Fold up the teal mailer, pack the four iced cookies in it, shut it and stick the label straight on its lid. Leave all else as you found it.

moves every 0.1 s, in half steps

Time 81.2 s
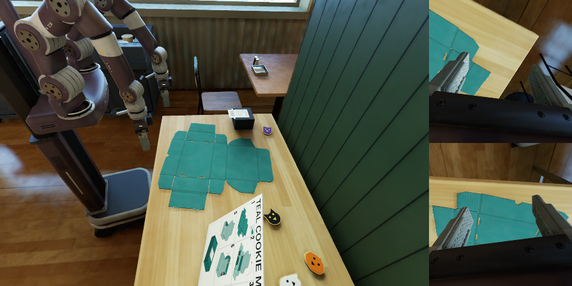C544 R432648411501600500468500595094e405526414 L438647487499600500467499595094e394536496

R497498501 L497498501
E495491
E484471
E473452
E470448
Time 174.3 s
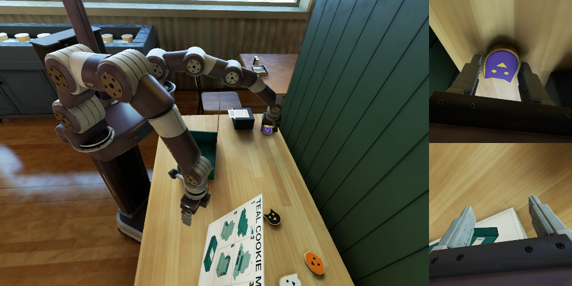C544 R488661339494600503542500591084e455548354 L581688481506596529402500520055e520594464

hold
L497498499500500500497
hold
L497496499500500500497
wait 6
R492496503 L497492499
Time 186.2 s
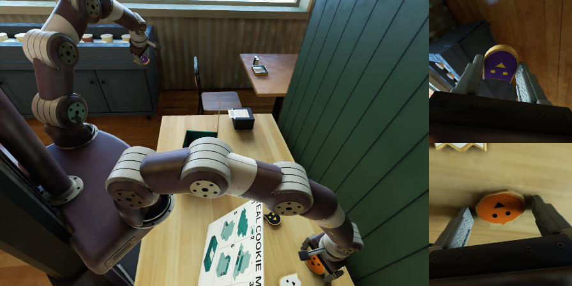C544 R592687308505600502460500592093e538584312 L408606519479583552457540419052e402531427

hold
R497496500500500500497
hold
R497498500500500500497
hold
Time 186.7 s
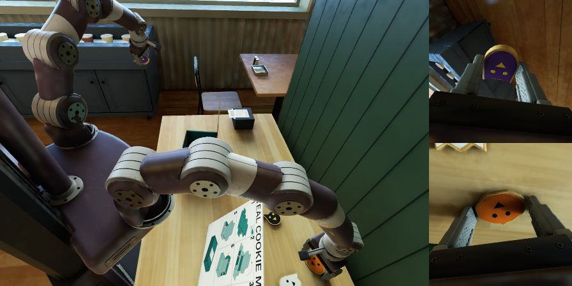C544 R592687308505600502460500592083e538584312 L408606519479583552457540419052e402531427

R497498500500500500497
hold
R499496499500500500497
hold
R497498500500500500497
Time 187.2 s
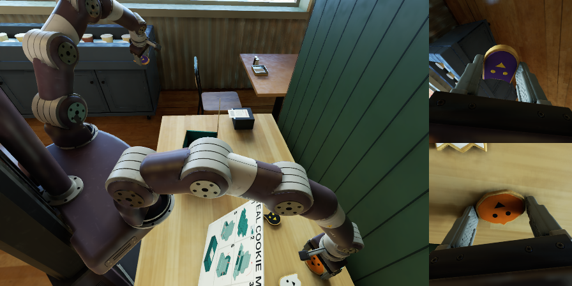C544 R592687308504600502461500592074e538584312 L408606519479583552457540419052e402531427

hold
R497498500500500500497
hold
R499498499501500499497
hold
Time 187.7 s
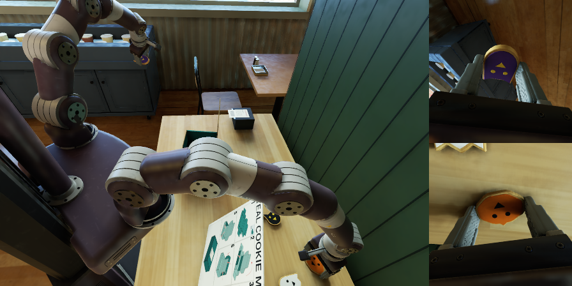C544 R592687308505600503460499592072e538584312 L408606519479583552457540419052e402531427

hold
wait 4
R497492500
R497466500
R496434502499502499500
R482408508498502496500
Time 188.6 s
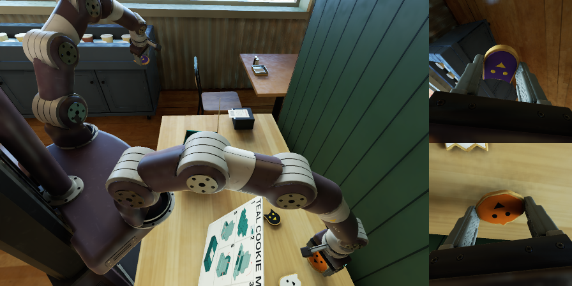C544 R591678308506600502461500592072e537578312 L408606519479583552457540419052e402531427

R464396512501504493500
R451390517503506491500
R447390518503506491500
R445390520501506493500
R445390520501506493500
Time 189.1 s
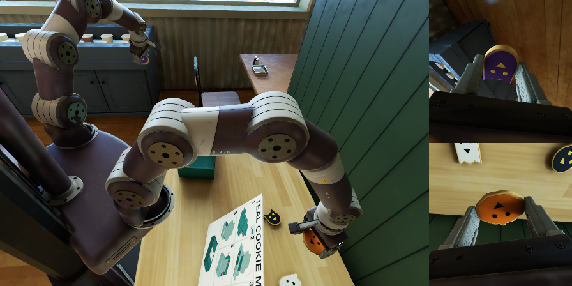C544 R580653313514599502466503594072e523547315 L407606519479583552457540419052e402531427

R443392520503506491500
R444390519501506490500
R444390519500506492500
R444390521501508493500
R443394526504508493500
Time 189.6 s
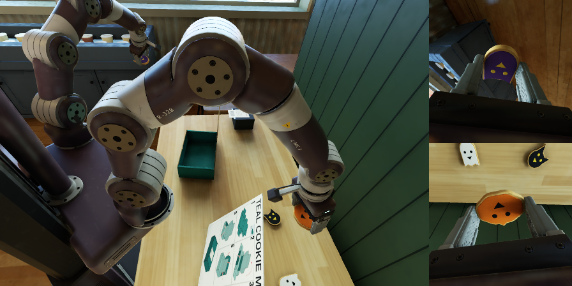C544 R564622319524597502473505596072e499524319 L407606519479583552457540419052e402531428

R440398531504506493500
R433414547504506496500
R430434566506506497500
R427460583508506500500
R428482594509506503500
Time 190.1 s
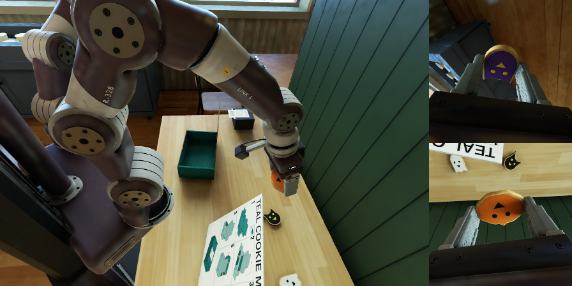C544 R546605336529596505479501598072e474514322 L407606519479583552457540419052e402531428

R428494600509506505500
R428498602511506505500
R431500602511506505500
R431502602511506505500
R428502602511504505500
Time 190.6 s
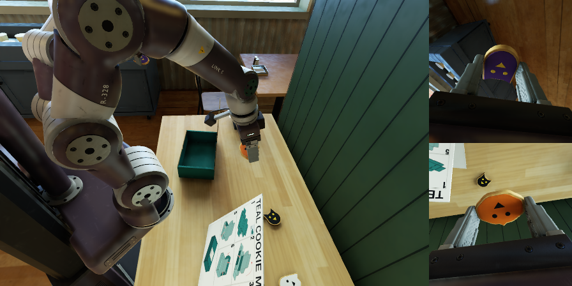C544 R528605363526596511485493599072e466513322 L407606519479583552457540419052e402531428

R428502602511504505500
R427502604511506505500
R428502605511506505500
R429502604513504507500
R428504602513504507500
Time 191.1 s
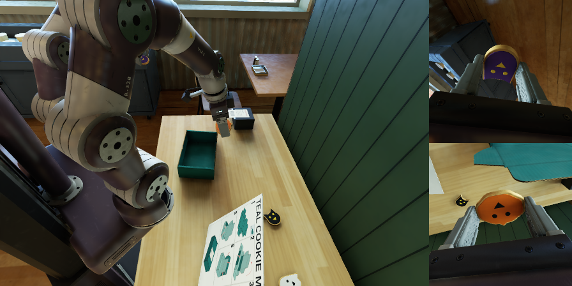C544 R509606391523596517490484598072e467514329 L407606519479583552457540419052e402531428

R431514600510506507500
R433532594506506505500
R447564574502506507500
R463592551496508507500
R481610526493508507500
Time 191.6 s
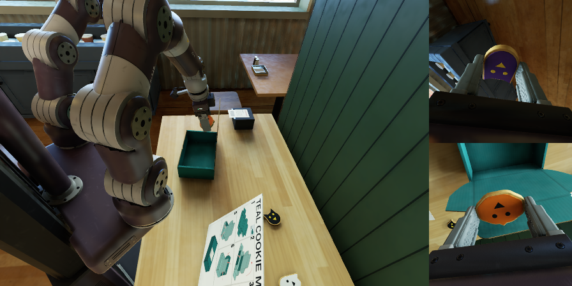C544 R496622410519597515498485599072e470521348 L407606519479583552457540419052e402531427

R493618507489506506500
R497622497489506506500
R498624496487506505500
R498622496487506505500
R500618497489506506500
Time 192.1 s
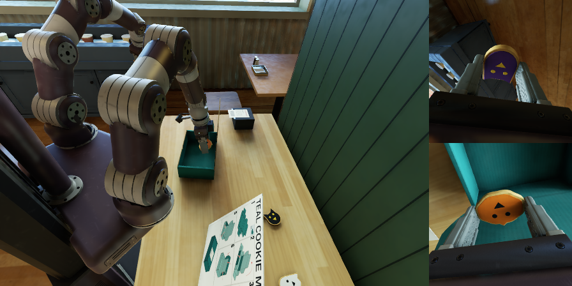C544 R496654411515599502505498600072e475539369 L407606519479583552457540419052e402531427

R504612496493504504500
R507608496
R510602495500500500500
R510594495
R508572497
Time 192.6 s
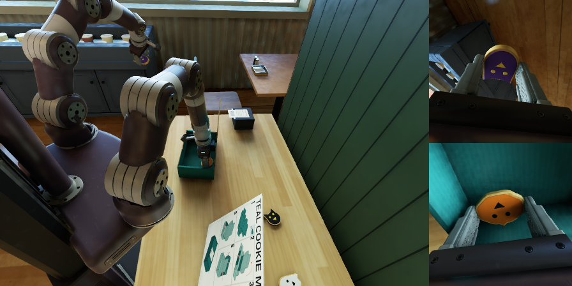C544 R498681411514599498506501600072e480561381 L407606519479583552457540419052e402531427

R506548497
R503524497
R501508499
hold
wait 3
R501498496
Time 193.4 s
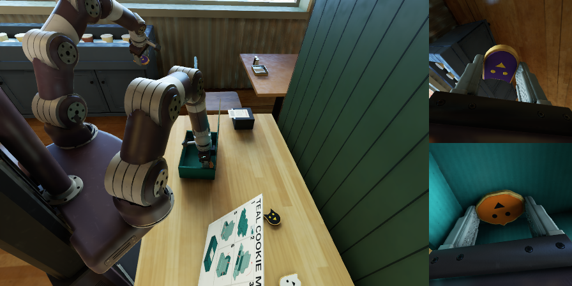C544 R498686411514599499506500600072e481567383 L407606519479583552457540419052e402531427

L500496494
Re515488531
hold
hold
R501498499500500500509
hold
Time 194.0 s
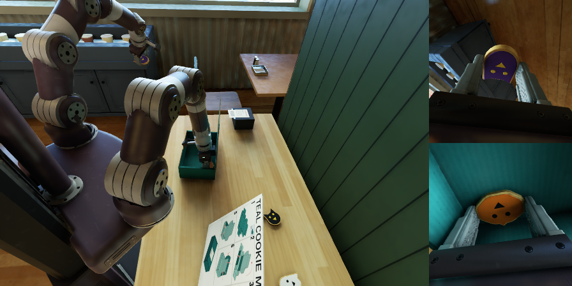C544 R499686411514599499506500600072e481567383 L407606519479583552457540419052e402531427

hold
R500500497
R500494497
R497470497
R493440499
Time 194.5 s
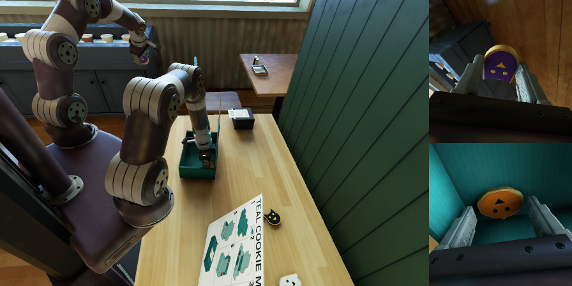C544 R498682411514599499506500600081e481564382 L407606519479583552457540419052e402531427

R490410499
R487388499
R490378499503498500500
R494378497507496498500
R497378497511496497500
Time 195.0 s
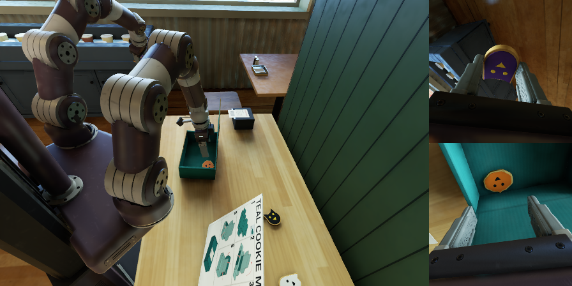C544 R496655411515599503504497600081e476542371 L407606519479583551457540419052e402531427

R501378499514496497500
R501378499514496497500
R503376497513494495500
R507378493513494495500
R518384484513494495500
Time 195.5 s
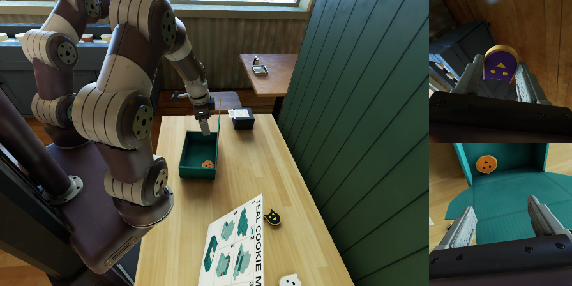C544 R497620410519597518498482598081e471522350 L407606519479583551457540419052e402531427

R544408462507494496500
R569438441503494494500e503468442 Le500502500
R586474427497494494500e510480460
R593500420494494495500
R594514415491496495500
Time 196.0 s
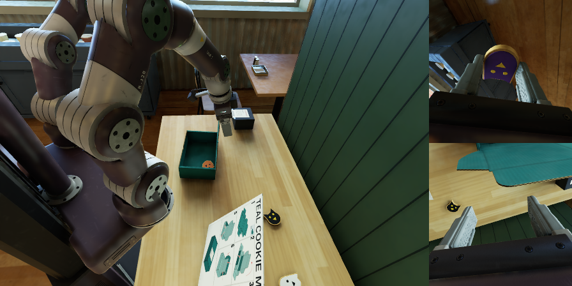C544 R516610393521596520491481598081e472515336 L407606519479583552457540419052e402531427

R594516415491496495500
R594516415491496495500
R594516415490496493500
R594518415490496493500
R592518417490496493500
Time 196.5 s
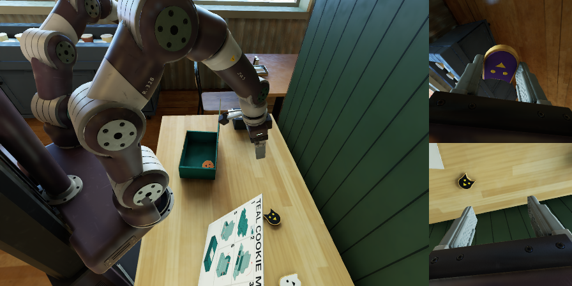C544 R541615372524596514486489598081e481517333 L407606519479583552457540419052e402531427

R592516417490496493500
R594516415491496495500
R594518415491496495500
R592520414491496495500
R584526411491496495500
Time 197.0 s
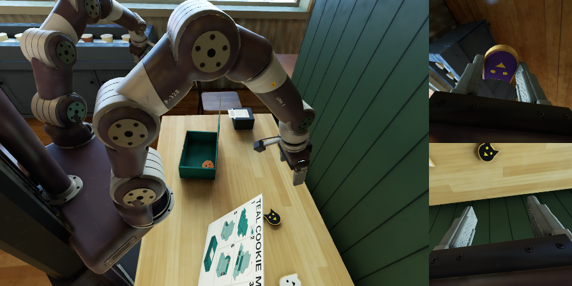C544 R565620350527596509482497598081e495522331 L407606519479583552457540419052e402531427

R571536405491496497500
R545550400492494503500
R520564398492494509500
R497574401493496513500
R480578404495496514500
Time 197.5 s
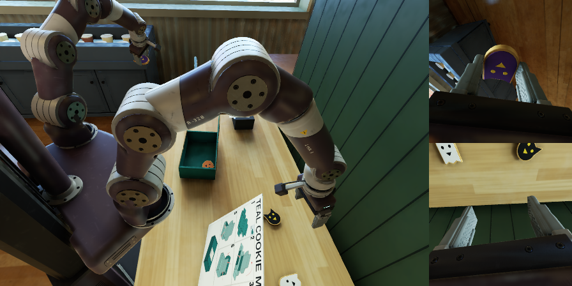C544 R573636325520598504477500597081e510531322 L407606518479583552457540419052e402531427

R473578406496494516500
R470580406495494517500
R470580406495494517500
R472578407495496517500
R474570417495496514500e540550452 Le500502500
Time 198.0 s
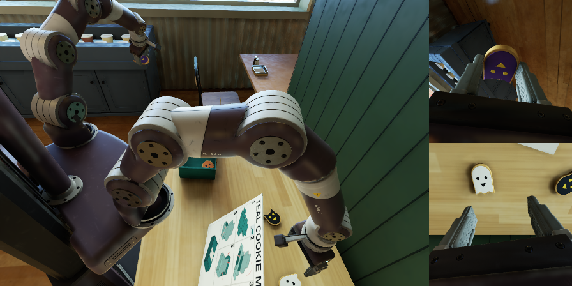C544 R566656301504600502472499596081e520544309 L407606518479583552457540419052e402531427

R477558431496496513500
R485536458
hold
hold
hold
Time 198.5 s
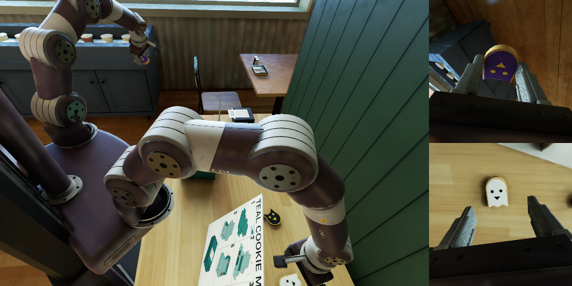C544 R564663294500600501470499595081e524550304 L407606519479583552457540419052e402531427

hold
hold
R497498500
hold
R497498500
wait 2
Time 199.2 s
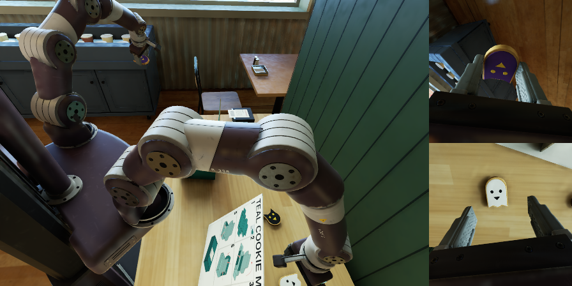C544 R564663294500600500470500595081e524550304 L407606518479583552457540419052e402531427

R504534496500508500491 Le500508497
R511572491500514500500
R514590491500516500500
R513588493499514499500
R505574494499510499500
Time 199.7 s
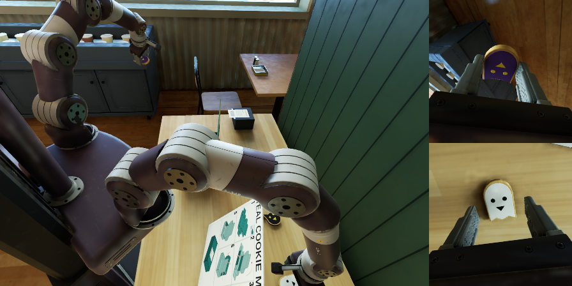C544 R567682292499600500481500598072e530565302 L408606518479583552457540419052e402532427

R499552499
R497526500
hold
hold
hold
R499498499500500500497
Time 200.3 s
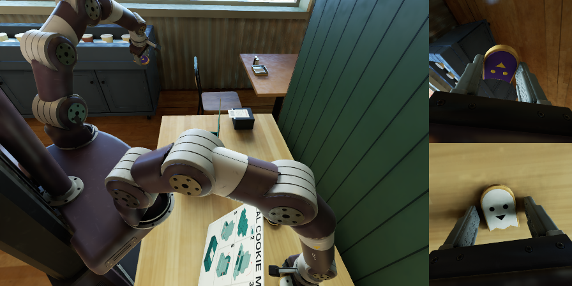C544 R567687292500600500482500598072e532571302 L407606518479583552457540419052e402532427

R499498499500500500496
R499498499500500500497
hold
R497498500500500500497
hold
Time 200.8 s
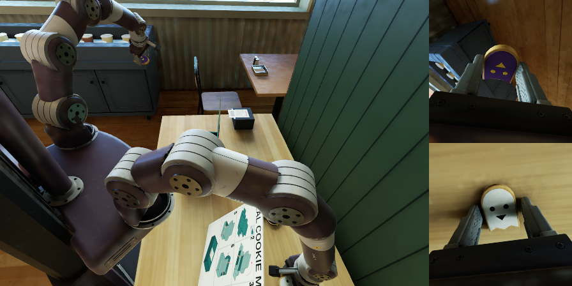C544 R567688292499600500482500598063e532571302 L408606518479583552457540419052e402532427

R499498501501500499497
hold
R499498499500500500497
hold
R497498500500500500497
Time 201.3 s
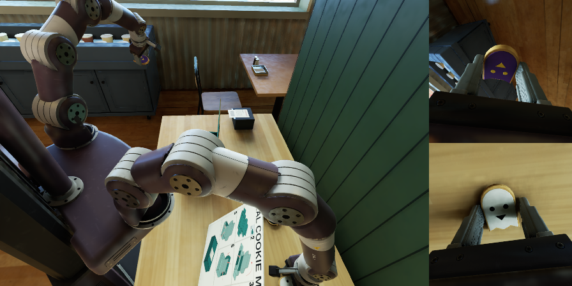C544 R567688292500600500482500598057e532571302 L408606518479583552457540419052e402532427

hold
R499498499500500500497
R499498499
R497498500500500500497
hold
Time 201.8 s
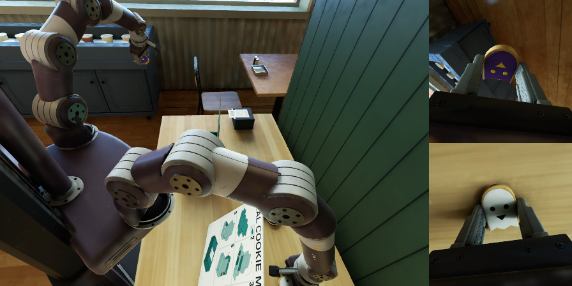C544 R567688292500600500482500598050e532571302 L408606518479583552457540419052e402532427

hold
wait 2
R499498499
R499482499
R499452499
R500422500498500496500
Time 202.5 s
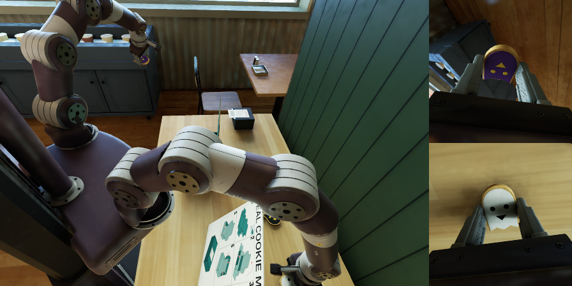C544 R567683292500600500482500598050e531567302 L408606518479583552457540419052e402532427

R500402500498500493500
R499390499498502487500
R499384499498504484500
R499380499498504484500
R500380500495502485500
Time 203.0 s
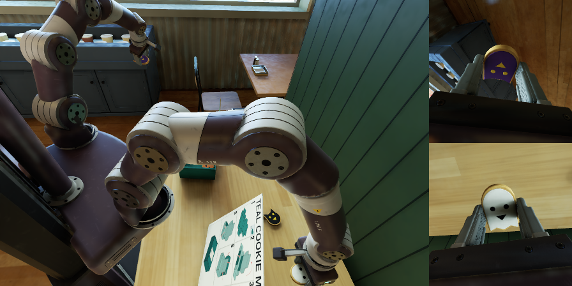C544 R567655292511599498484504599050e519544305 L407606518479583552457540419052e402532427

R500380500495502485500
R500380500498504484500
R499380499498504484500
R497380500497504483500
R483388515497504486500
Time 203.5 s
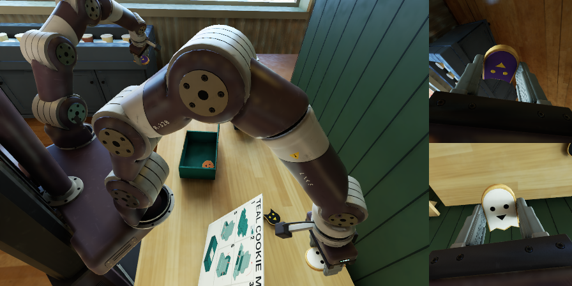C544 R566621293528596493489510599050e500524310 L407606518479583552457540419052e402532427

R461404535501504490500
R442432555504504496500
R426468570507502501500
R416496580510502507500e438474524 Le500502500
R413510583510502510500
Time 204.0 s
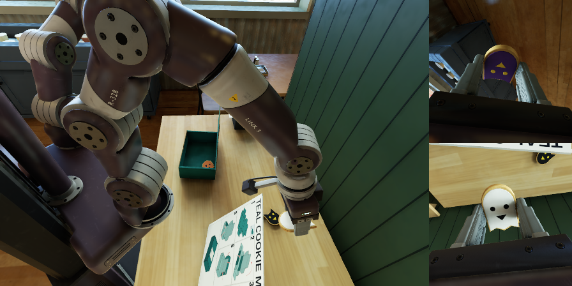C544 R551610308529595496492507599050e479514317 L407606519479583552457540419052e402532427

R413516583510502510500
R412516582510502510500
R412516582510502510500
R412516582510502510500
R412516582512502508500
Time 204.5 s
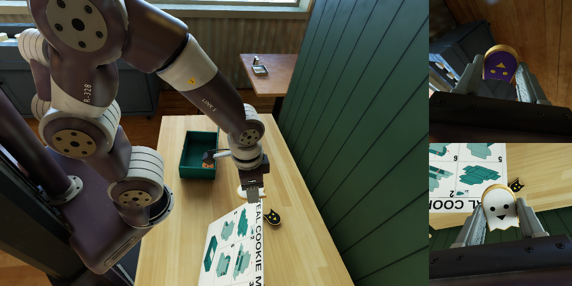C544 R526615333522598503494498600050e465512320 L407606519479583552457540419052e402532427

R413514583513502510500
R413516583512500511500
R413516583512500511500
R415518584510502510500
R416520586510502510500
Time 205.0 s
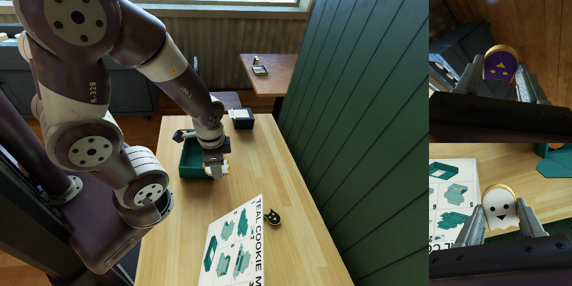C544 R506619353516598510496490599050e460511319 L407606519479583552457540419052e402532427

R422530586510502510500
R433542588507502510500e543506565 Le500502500
R446554589502502510500
R461566587497502509500
R473576584495502509500
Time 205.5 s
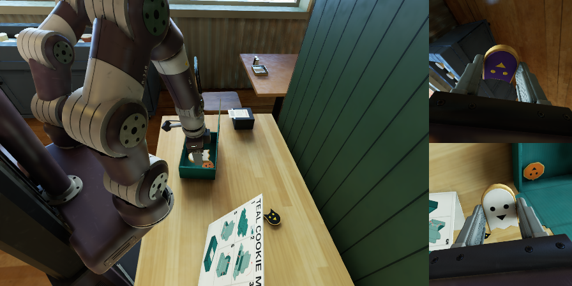C544 R490633378509599510500490599050e470515338 L407606519479583552457540419052e402533427

R478582581493502510500
R481584578495504509500
R484582578493504507500
R484584575493502507500
R485586571493502507500
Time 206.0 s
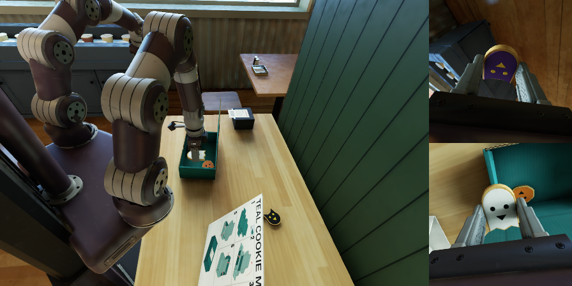C544 R486656399502600502503498600050e476533368 L407606519479583552457540419052e402532426

R486590556496502504500
R487594531
R488596510501500501500
R487594499
R489578497
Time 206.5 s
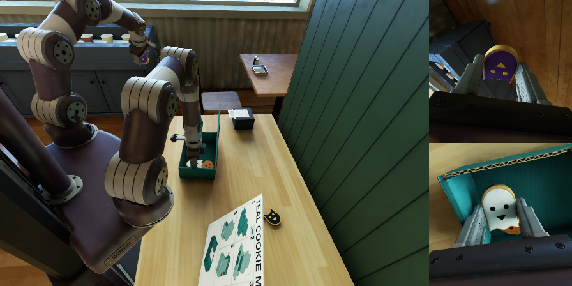C544 R483680405500600499504501600050e477555384 L407606519479583552457540419052e402532426

R491560495
R496534499
R499512499
R500504497
hold
hold
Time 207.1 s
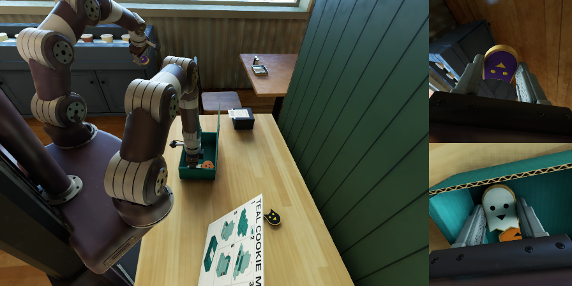C544 R482686406500600500504500600050e477562387 L407606519479583552457540419052e402532427

R501498499
hold
hold
hold
R500500497500500500509
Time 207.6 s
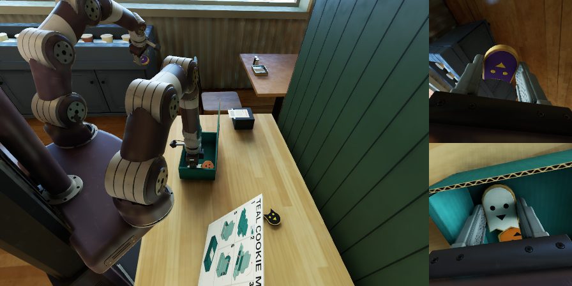C544 R482686406500600500504500600050e477562387 L407606519479583552457540419052e402532426

hold
hold
hold
R500496497
R503478497
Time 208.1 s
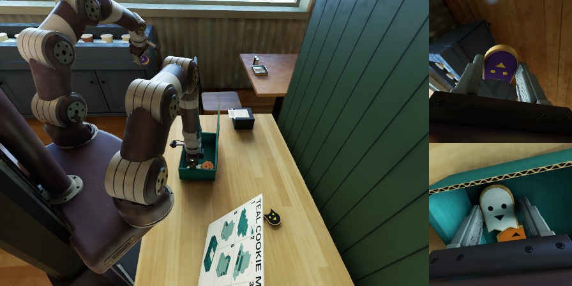C544 R482686406500600500504500600059e477562387 L407606519479583552457540419052e402532426

R506454497
R508422497
R513396498
R517386485501504499500
R519388466506508497500
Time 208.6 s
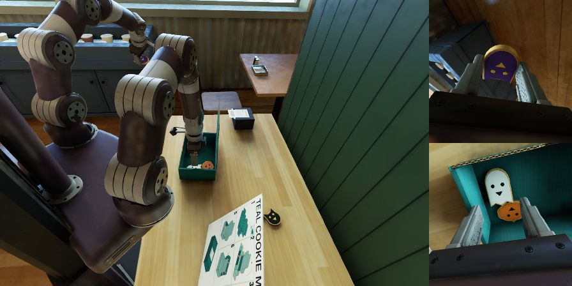C544 R485664405500600501505499600059e477543378 L407606519479583551457540419052e402532426

R521394448510514495500
R522398436510516495500
R522402430511518494500
R523402429510518493500
R533410427508518494500
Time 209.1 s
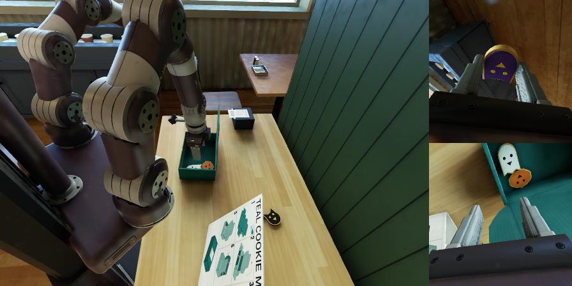C544 R490637389506599511518488598059e474520350 L407606519479583551457540419052e402532427

R547420427508520494500
R569444427505522494500
R591472432500522494500
R604500439496522496500 L501498499
R612516446494520497500
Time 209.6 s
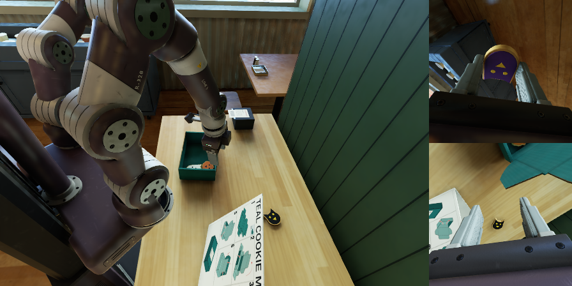C544 R510626371512598514536482592059e474514333 L407606519479583552457540419052e402533427

R613526450493520499500
R613528450493520499500
R613528450494518497500
R613528450494518497500
R610532450493520496500
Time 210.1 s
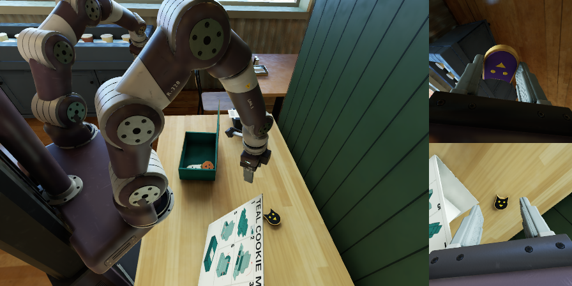C544 R536632360513599508549486586059e494521336 L407606519479583552457540419052e402532427

R608540453493520496500
R594558459494520500500
R577580465493522504500
R549602477493522507500
R522616488495520509500
